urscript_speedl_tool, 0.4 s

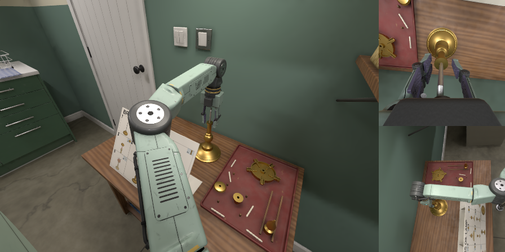R 96 411 597, 0 100 -1, -87 1 50, 46. Base. Camera 614, 0 59 81, 100 0 0

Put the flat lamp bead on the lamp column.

speedl(in_tool([0.004, -0.001, -0.178, 0.00, 0.00, 0.00]), a=5)
rq_move(158)
set_base([0.000, 0.000, 0.000])
